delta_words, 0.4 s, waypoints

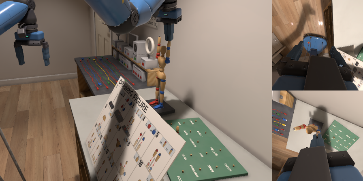R 152 164 947, 15 97 21, 82 0 -58, 4. L -413 264 845, 0 100 0, 100 0 -1, 94. Base. Camera 1325, 1 41 91, 100 -3 0

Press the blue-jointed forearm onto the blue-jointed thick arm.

R down 8 near 1 close 4 L right 0 B500500500
